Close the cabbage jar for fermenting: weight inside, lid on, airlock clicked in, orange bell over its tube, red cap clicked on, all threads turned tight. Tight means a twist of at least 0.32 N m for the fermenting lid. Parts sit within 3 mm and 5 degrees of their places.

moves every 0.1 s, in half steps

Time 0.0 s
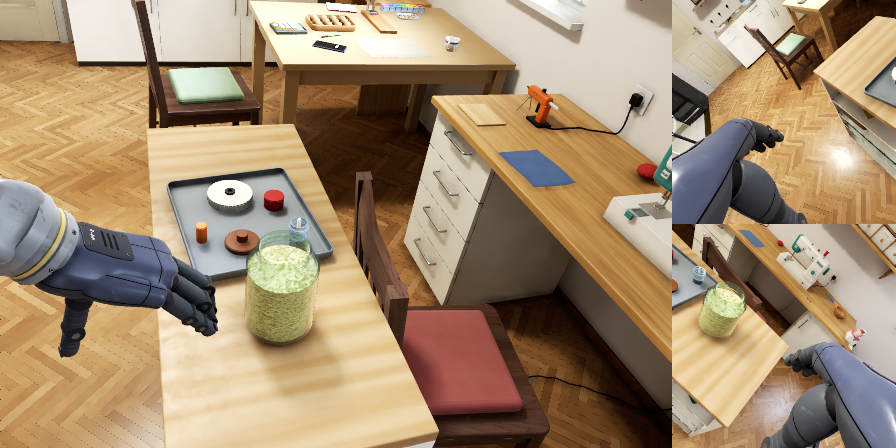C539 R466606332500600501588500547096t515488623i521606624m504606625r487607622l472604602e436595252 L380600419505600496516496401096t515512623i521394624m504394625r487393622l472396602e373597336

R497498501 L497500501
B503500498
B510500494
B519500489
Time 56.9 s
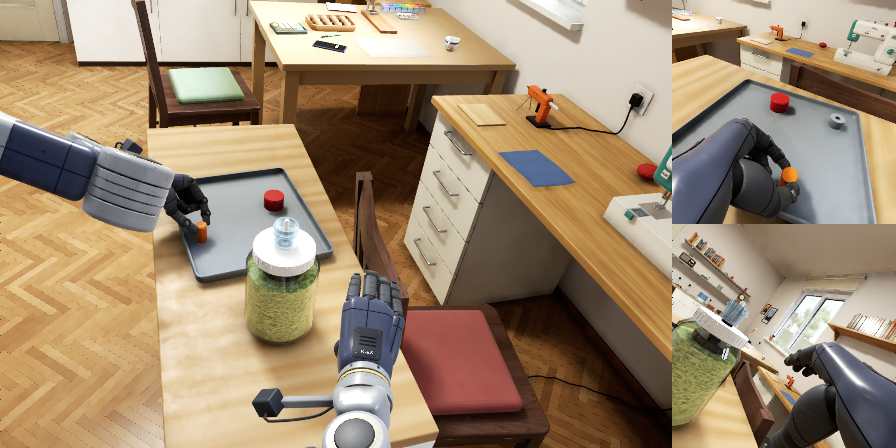C539 R524643372508568573508427568096t515488623i521606624m504606625r487607622l472604602e458646278 L456668448561571464449500414006t515469624i515438625m507456569r490460561l479460555e447608385

Lm500500497r500499497l500500498e469568455
Le465568460
L497498501m500500497r500499498l500499498e466560464
L497488501e474540478
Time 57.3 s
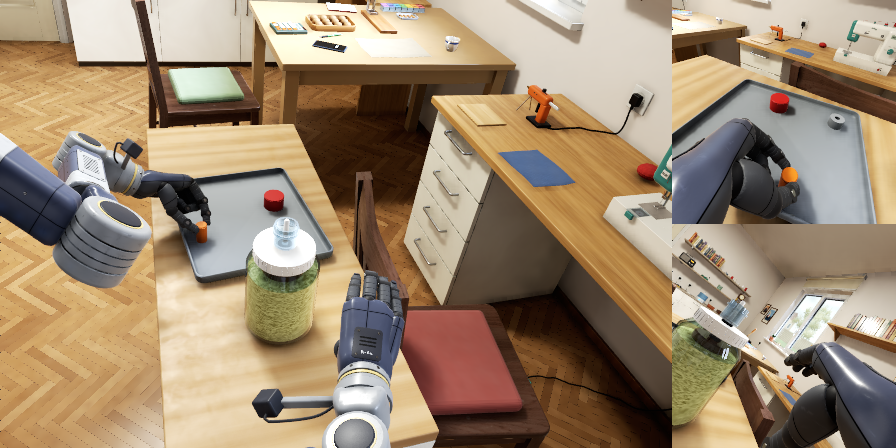C539 R524643372508568573508427568096t515488623i521606624m504606625r487607622l472604602e458646278 L456668448561571464449500414006t515469624i515438625m507456566r490459558l479460552e439622377

L498472499m500499497r499499499e488514487
L501448498
L504428495
L515418482500502500500r500499499l500499499
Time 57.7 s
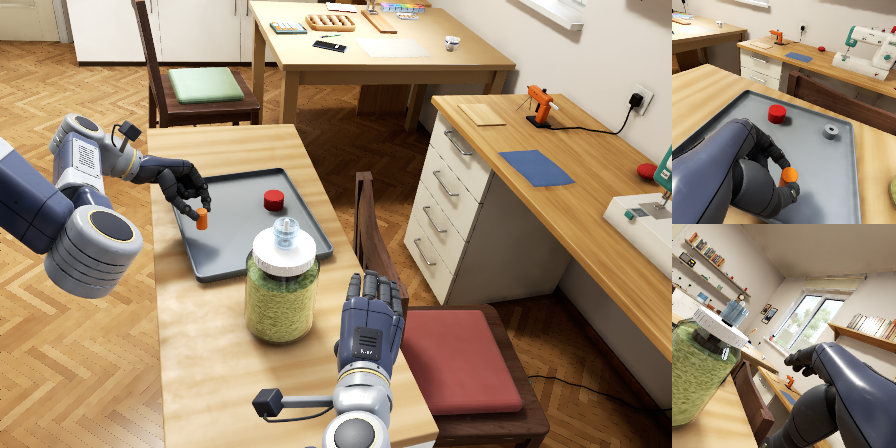C539 R524643372508568573508427568096t515488623i521606624m504606625r487607622l472604602e458646278 L457657448561571464449500414007t515469624i515438625m507455563r490459557l478459552e439622375

L526414469500504500500
L534414459500504500500e502452454
L540418453500504500500e494450445
L543420450501506498500e488454445
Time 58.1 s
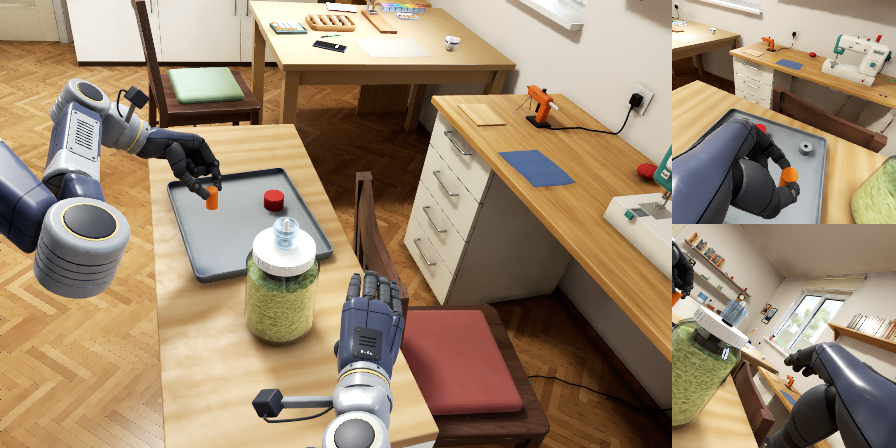C539 R524643372508568573508427568096t515488623i521606624m504606625r487607622l472604602e458646278 L463641441560571463447500415007t515469624i515438625m507455563r490458556l478458551e439613365

L546420448501506498500e481458446
L545420450498506499500e481460451
L546422448498506499500e479458457
L547424447500506500500
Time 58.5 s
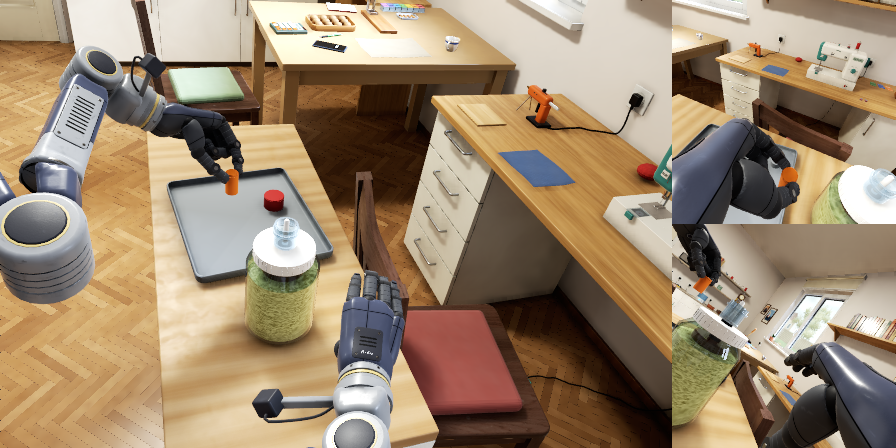C539 R524643372508568573508427568096t515488623i521606624m504606625r487607622l472604602e458646278 L475622428558571460443500418007t515469624i515438625m507455563r490458556l478458551e434604354

L550428443501506498500
L554438437501508498500
L560452432500508500500
L564472429500508500500e466494464
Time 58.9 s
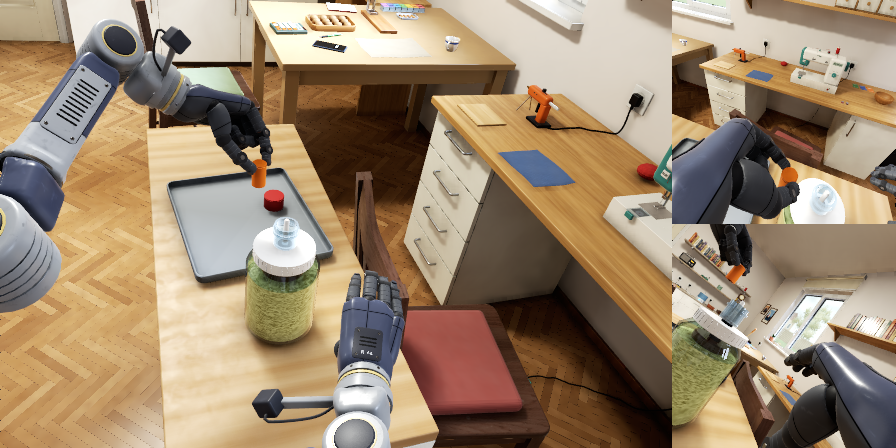C539 R524643372508568573508427568096t515488623i521606624m504606625r487607622l472604602e458646278 L487608414556571457439500421007t515469624i515438625m507455563r490458556l478458551e428599345

L560494432499508497500e468504471
L543516452e476516483
L522530474500502500500
L507526492
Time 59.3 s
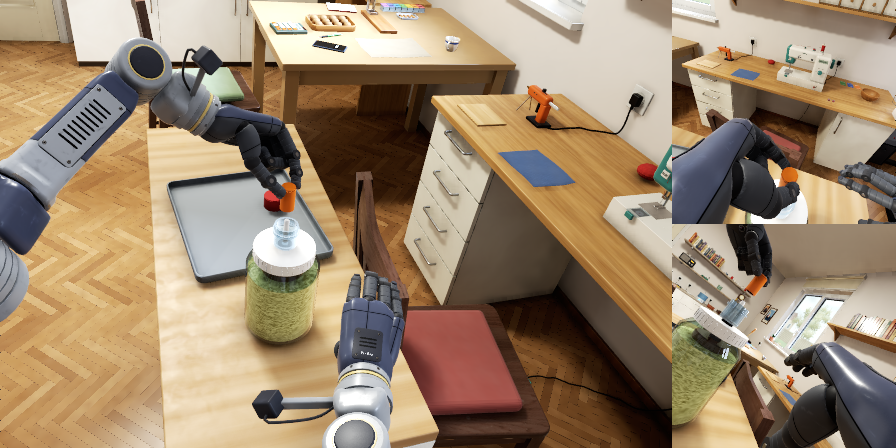C539 R524643372508568573508427568096t515488623i521606624m504606625r487607622l472604602e458646278 L497611403554571455436500424007t515469624i515438625m507455563r490458556l478458551e422602341

L500516500
L495508502
hold
hold
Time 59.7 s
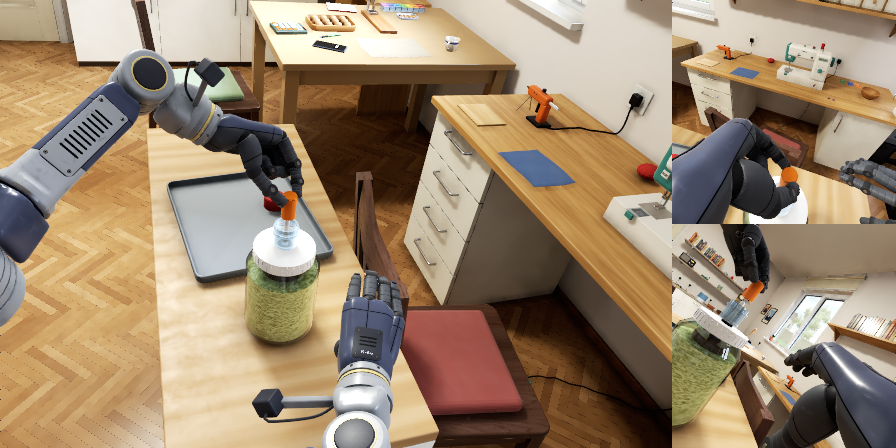C539 R524643372508568573508427568096t515488623i521606624m504606625r487607622l472604602e458646278 L498613402554571455436500424007t515469624i515438625m507455563r490458556l478458551e421603340

hold
hold
hold
L497500503
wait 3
L496500501
L494504500
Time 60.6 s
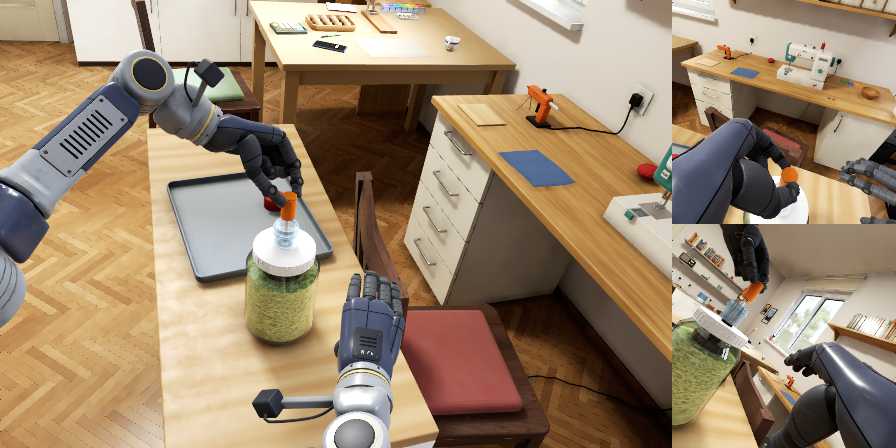C539 R525643372508568573508427568096t515488623i521606624m504606625r487607622l472604602e458646278 L497613403554571455436500424007t515469624i515438625m507455563r490458556l478458551e421604340

L496516501
L496528501
L496534501
L497534501
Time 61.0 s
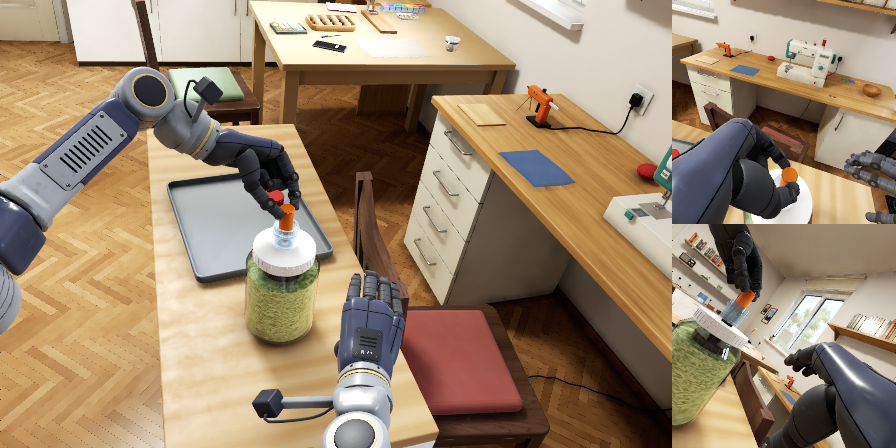C539 R524643372508568573508427568096t515488623i521606624m504606625r487607622l472604602e458646278 L497619402554571455435500424007t515469624i515438625m507455563r490458556l478458551e420607340

L497526501
L497518501
hold
hold
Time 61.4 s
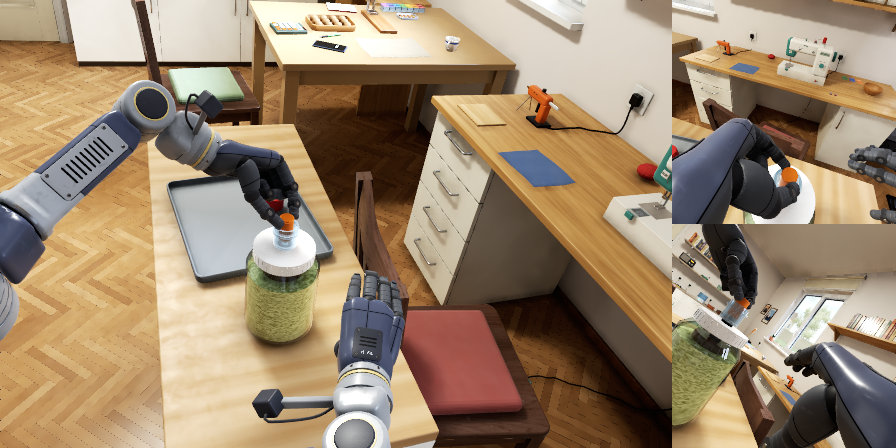C539 R524643372508568573508427568096t515488623i521606624m504606625r487607622l472604602e458646278 L497623402554571455435500424007t515469624i515438625m507455563r490458556l478458551e419610340

hold
Lt501495499i501505499
Lt500499500i500501500
Lt500502500i500499500
Lt500503500i500497500
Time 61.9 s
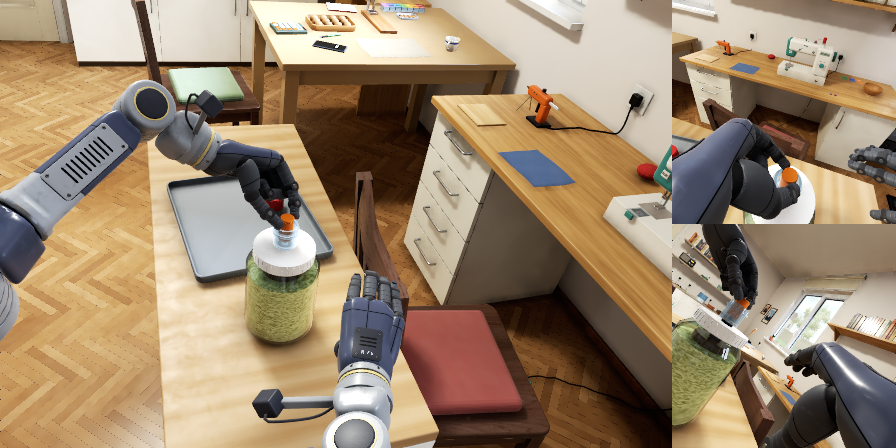C539 R524643372508568573508427568096t515488623i521606624m504606625r487607622l472604602e458646278 L497623402554571455436500424009t515471624i515437625m507455563r490458556l478458551e419610340

Lt500503500i500497500
hold
Lt500503500i500498500m500501504r500500503l500501503
Li500498500m500501506r500501504
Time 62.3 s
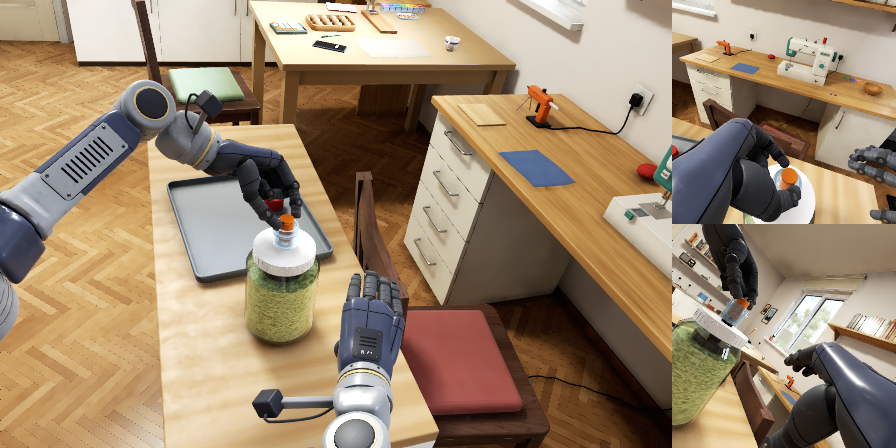C539 R524643372508568573508427568096t515488623i521606624m504606625r487607622l472604602e458646278 L497623402554571455436500424013t515473624i515433625m507456565r490458557l478459552e419610340

Li500498500m500500507r500503505l501502506
Lr500501506l500501503
L496494501m499499504l500500503
L496482501r500499503l500500502e504484499
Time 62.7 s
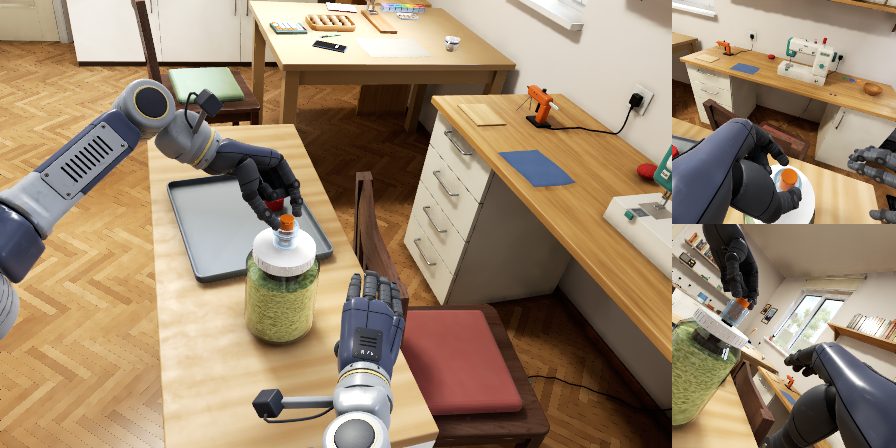C539 R525643372508568573508427568096t515488623i521606624m504606625r487607622l472604602e458646278 L497622402554571455436500424016t515475624i515432625m506456571r490459564l478460557e419610340

L497472501r500500502e510474501
L497470501m500500502r500500502
L497476501l501500501
Lr500500501
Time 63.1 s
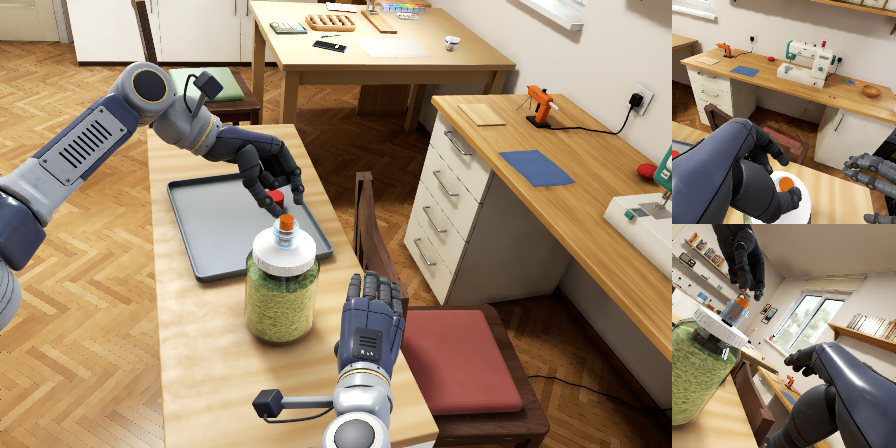C539 R524643372508568573508427568096t515488623i521606624m504606625r487607622l472604602e458646278 L497617402554571455436500424016t515475624i515431625m506456573r490459566l478460558e420606340

Lm500501501
Ll500501501
Lm500501501
Lt500502501i500498501
Lt500509502i501489502m499499512
Lt500522502i503477502m499489532
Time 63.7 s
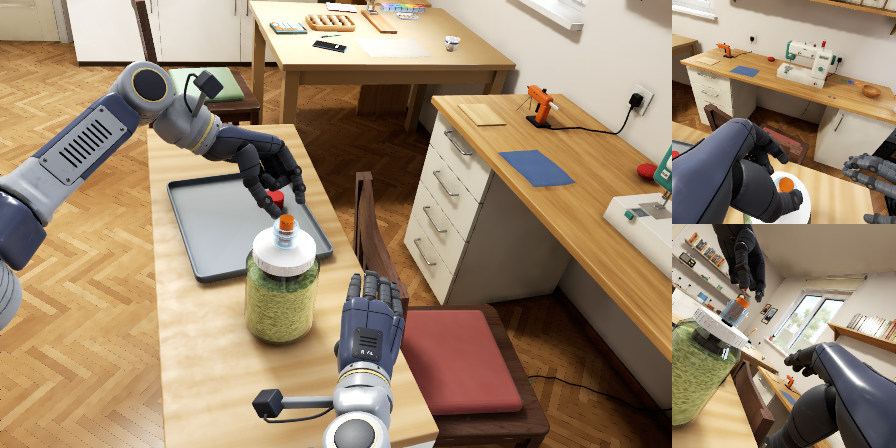C539 R524643372508568573508427568096t515488623i521606624m504606625r487607622l472604602e458646278 L497617402554571455436500424023t515480626i516425627m506457580r490460566l478461559e420605340

Lt500531499i506470499m498460547
Lt500529497i505475497m500440539
Li505484497m501453520
Li503493498m502472503
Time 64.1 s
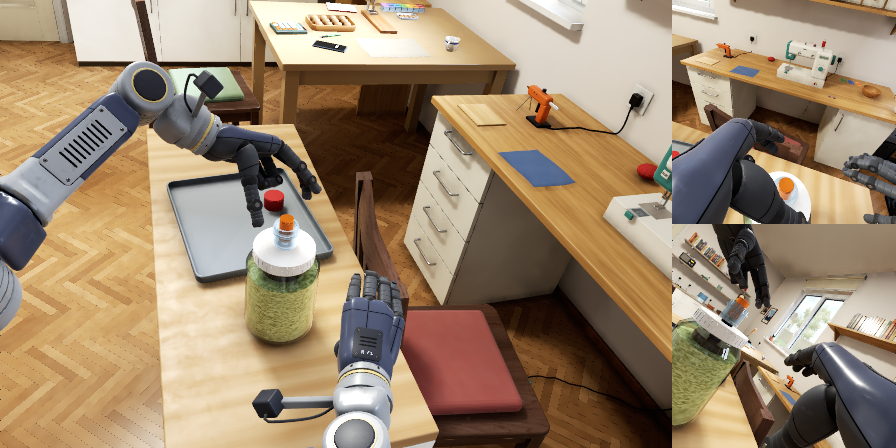C539 R524643372508568573508427568096t515488623i521606624m504606625r487607622l472604602e458646278 L497617402554571455436500424096t515511623i522395624m505402626r490460566l478461559e420605340

Lm501489499
hold
L495498509t500492501i500512501m500510500
L494498521502498505500t500489501i500516501
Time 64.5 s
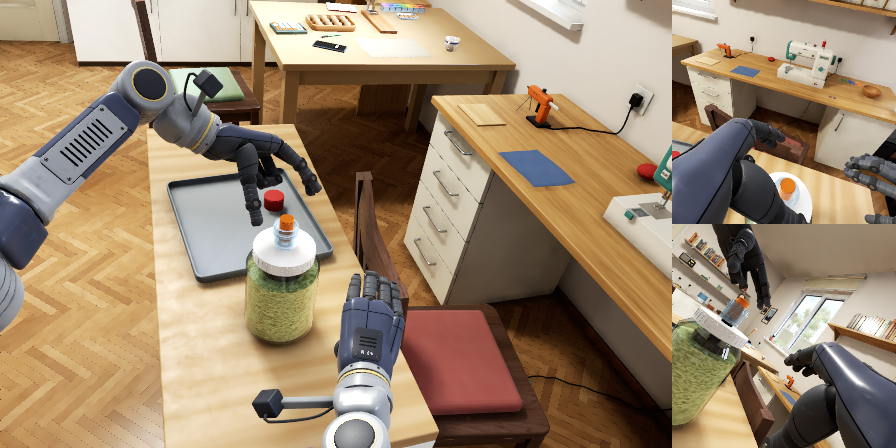C539 R524643372508568573508427568096t515488623i521606624m504606625r487607622l472604602e458646278 L497617404554571455436500423092t515508624i523401625m506400625r490460566l478461559e421605340

L493496542507496511500t500486501i500515501m500512500
L492496569511496517500t500488500i501512500m500512500
L489500590514494520500t500488500i500506500m500510500
L488508598515494522500t500494500i500505500m500505500e556488558
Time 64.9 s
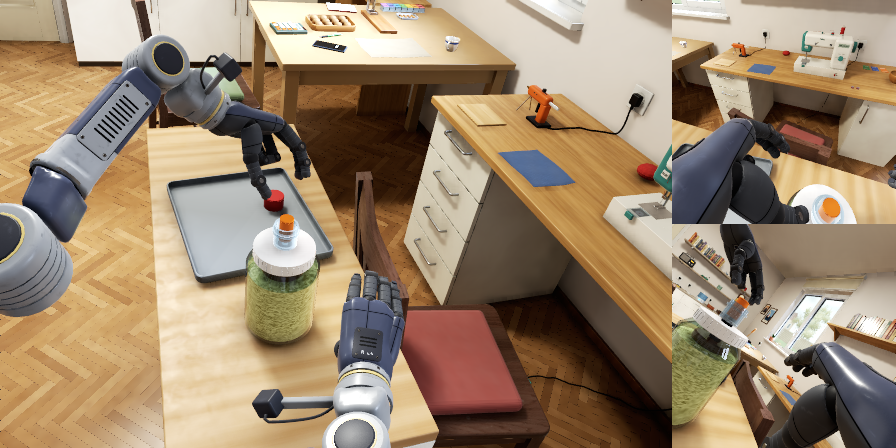C539 R525643372508568573508427568096t515488623i521606624m504606625r487607622l472604602e458646278 L495617420545582464439499421063t515493624i524415625m506415625r490460566l478461559e430604349

L488518598517494523500i500501500
L488530593515494522500t500492500i500505500m500503500r500500499l501500499
L487542589516494521500t500498500i500501500m500502500r500501500l501500500
L489550585516494521500t500492500i500504500m500505500r500500499l500500499
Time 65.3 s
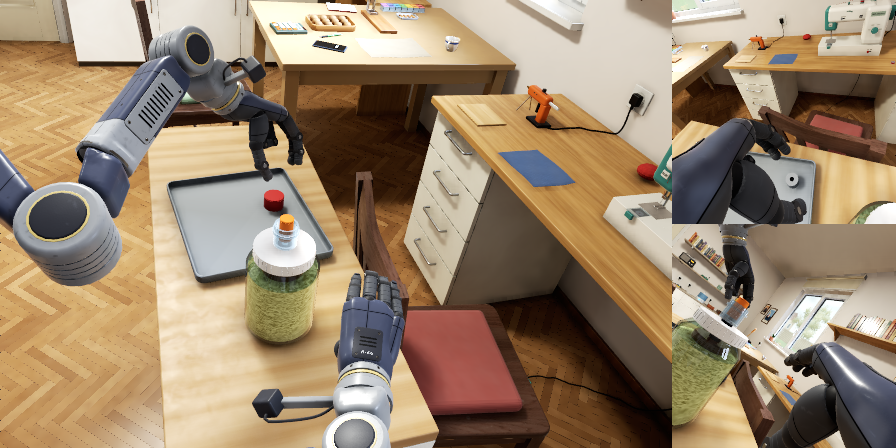C539 R525643372508568573508427568096t515488623i521606624m504606625r487607622l472604602e458646278 L493625440532592476442498418055t515488624i524418625m506417625r490460566l479461559e439605362

L489554583514492520500t500502500i500498500m500501500r500500501l500500501e519528554
L490558581513492517500m500499500e515526552
L491560580515494518500m500498500e512528551
L491562580514494520500m500499500e509532552
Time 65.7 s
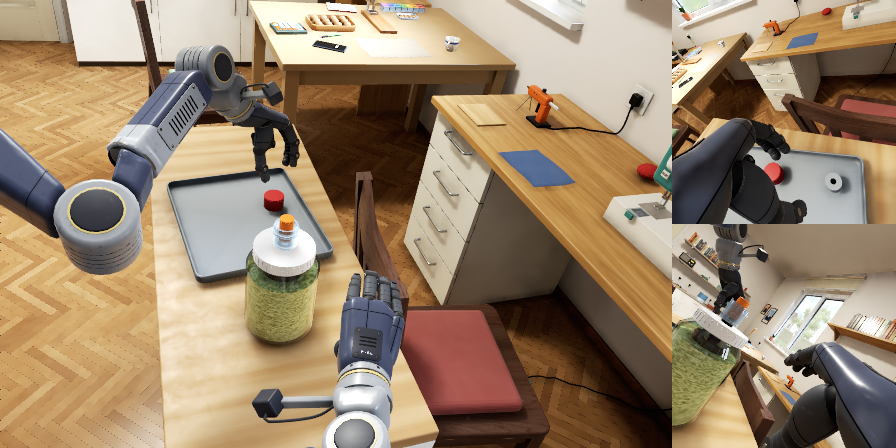C539 R524643372508568573508427568096t515488623i521606624m504606625r487607622l472604602e458646278 L491639458518597487447498415057t515489624i524417625m506416625r490460567l479461560e443611373

L491562580515494518500t500501500e506532553
L491560578513494517500r500500499
L491560573513494517500
L492560565512496515500
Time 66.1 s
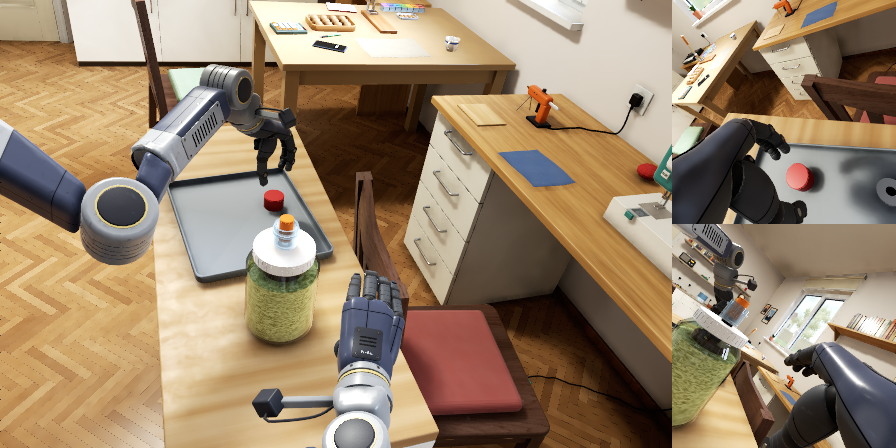C539 R524643372508568573508427568096t515488623i521606624m504606625r487607622l472604602e458646278 L489652475505600496450499413058t515489624i524417625m506417625r490460566l479461560e443618385

L493558550509496512500
L496556530506498506500
L497546514
L497530503e496510501
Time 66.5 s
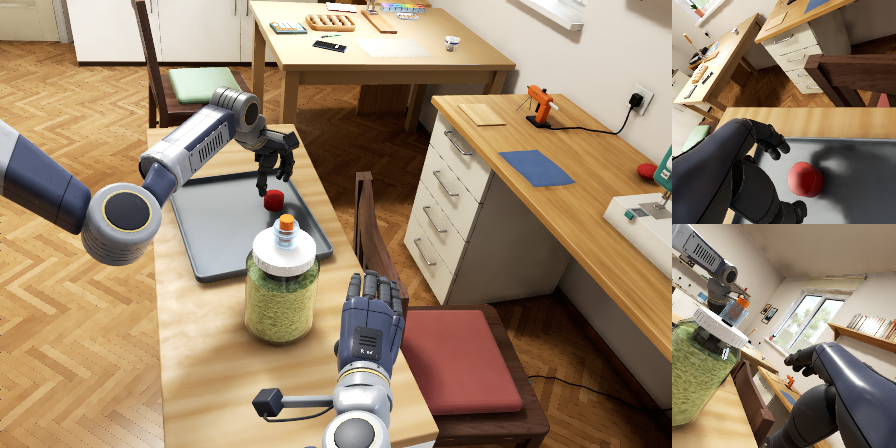C539 R524643372508568573508427568096t515488623i521606624m504606625r487607622l472604602e458646278 L488664481500600499451500413058t515489624i524417625m506417625r490460566l479461560e442624390

L496516499
hold
L498500499
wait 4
L498498499
hold
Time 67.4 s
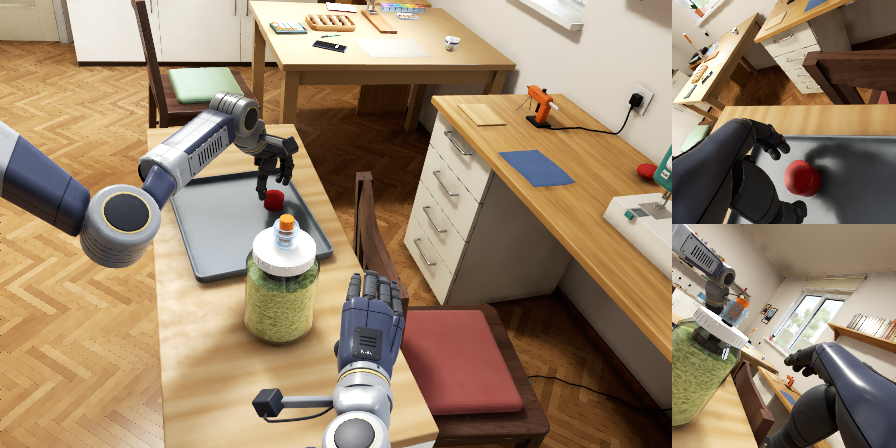C539 R524643372508568573508427568096t515488623i521606624m504606625r487607622l472604602e458646278 L489665481500600500451500413058t515489624i524417625m506417625r490460566l479461560e441624390

hold
L501504498502500501500
L503512499
L502520501
L499526502
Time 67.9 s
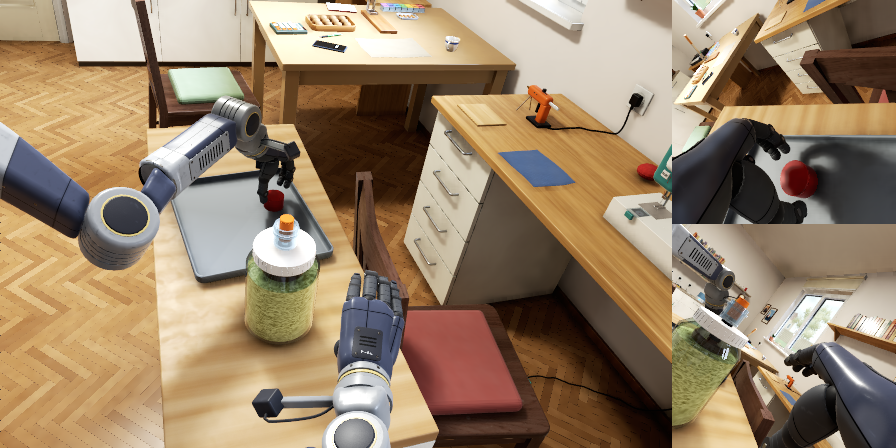C539 R524643372508568573508427568096t515488623i521606624m504606625r487607622l472604602e458646278 L489667481500600501451501413058t515489624i524417625m506417625r490460566l479461560e441626390

L498522499
L498514499
hold
hold
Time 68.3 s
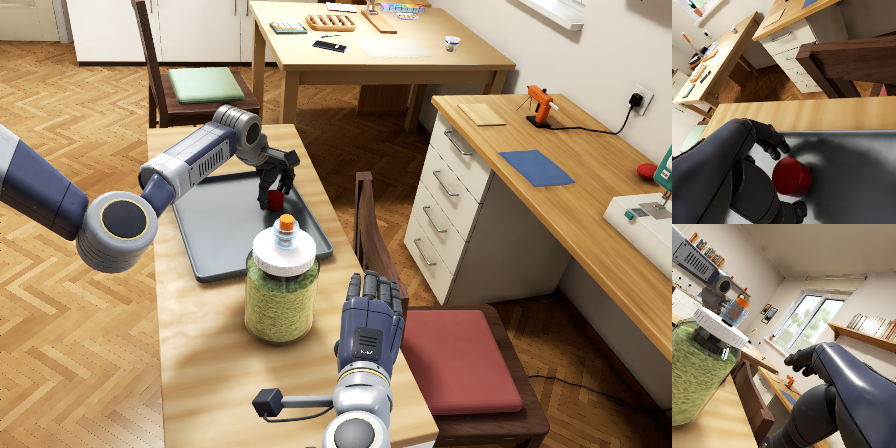C539 R524643372508568573508427568096t515488623i521606624m504606625r487607622l472604602e458646278 L489671481500600501451501413058t515489624i524417625m506417625r490460566l479461560e440627390

hold
Lt500495500i500505500m500505500
hold
Li500505500m500505500
Lt500496500i500505500m500505500
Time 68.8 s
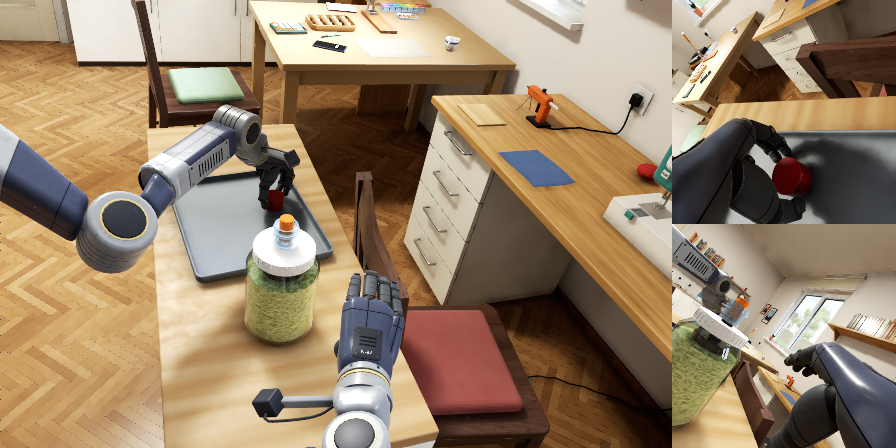C539 R524643372508568573508427568096t515488623i521606624m504606625r487607622l472604602e458646278 L489671481500600501451501413048t515485624i524422625m506422625r490460566l479461560e440627390

Lt500496500i500505500m500505500
Lt500496500i500505500m500505500
Lt500496500i500505500m500505500
Lt500496500i500505500m500505500
Lt500501500i500501500m500505500
